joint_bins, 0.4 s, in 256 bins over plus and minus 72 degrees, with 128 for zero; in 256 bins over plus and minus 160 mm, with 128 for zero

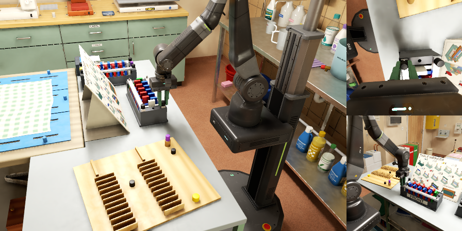R joints 8 26 108 0 46 -99, 414 -114 946, 0 0 -100, 100 2 0, 19. Torso joints 467. Base. Camera 730 931 1630, -27 -78 -57, -95 31 3

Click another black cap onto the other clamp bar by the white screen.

128 126 127 128 131 128 0 128 128 128 128
